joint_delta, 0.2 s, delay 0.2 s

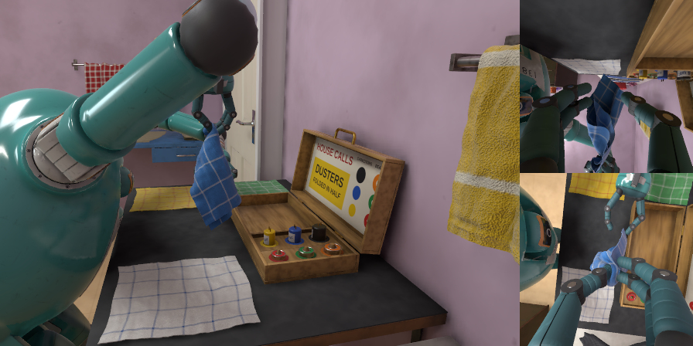R joints 150 84 -83 124 135 -78 76, 349 -107 302, 2 35 -94, 100 -4 0, 0, tips 0 4 144, 12 23 145, -12 19 145. L joints 95 69 -72 112 -33 47 16, 400 3 131, -31 -84 -45, 94 -35 -1, 42, tips 0 30 146, 12 -29 147, -12 -29 147. Torso joints 389. Base. Camera 80 -899 413, 44 86 -25, 89 -45 2

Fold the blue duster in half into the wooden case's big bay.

R499500500500500500500500t500501500i500500500m500499500 L503443506430543539450501t500500500i500500500m500500500 B500500500
